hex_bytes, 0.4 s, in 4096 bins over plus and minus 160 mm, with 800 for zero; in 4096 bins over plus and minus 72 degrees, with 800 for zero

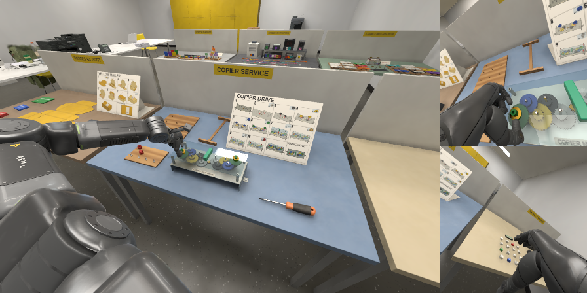R 567 374 -17, 24 91 35, 51 -42 75, 96, tips 15 -12 123, 21 106 124, 4 106 125, -13 107 122, -28 104 102. L -187 492 565, 14 99 1, 6 0 -100, 20, tips 16 -22 106, 17 -71 108, 6 -43 74, -10 -40 66, -22 -39 60. Base. Head 37 38. Camera 597, -1 64 77, 100 2 0

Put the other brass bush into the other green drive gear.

8008008008008008000008008008008008008008008008008008008008008008007E87FF886823804738CB5800800800800800800800800800800800800800800800800800800800800
